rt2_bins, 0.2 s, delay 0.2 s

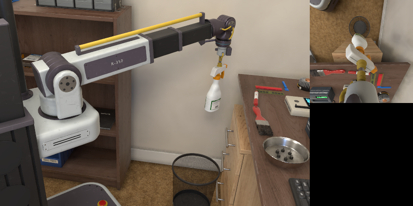R 778 -48 875, 0 0 -100, 53 85 0, 0. Camera -267 -952 1393, 53 70 -47, 81 -59 4

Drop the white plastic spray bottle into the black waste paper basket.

0 123 128 91 128 128 128 255
